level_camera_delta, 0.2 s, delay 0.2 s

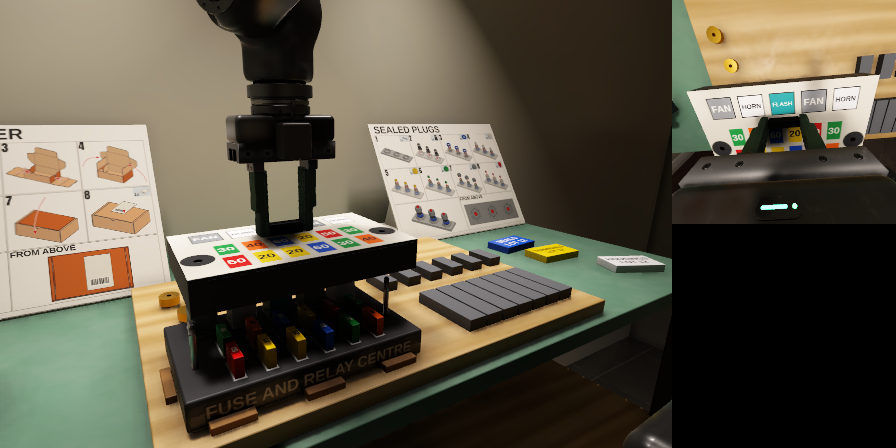R -60 114 450, 0 100 1, 87 -1 49, 43. Camera 270, 0 25 97, 100 0 0

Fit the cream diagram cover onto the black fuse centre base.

R501499462499500500490
